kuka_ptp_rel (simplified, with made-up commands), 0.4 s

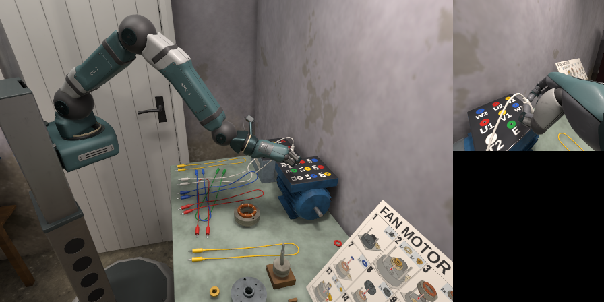R joints 54 47 99 -33 49, 504 -559 211, 70 -21 -68, -4 -97 25, 1, tips 18 35 107, 18 57 108, 7 45 63. Torso joints 754. Base. Camera -112 -967 657, 56 67 -49, 75 -66 -3

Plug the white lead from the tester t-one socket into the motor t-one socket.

PTP_REL {A1 0.54, A2 3.53, A3 -4.21, A4 -2.80, A5 15.15}
GRIP(0.0)
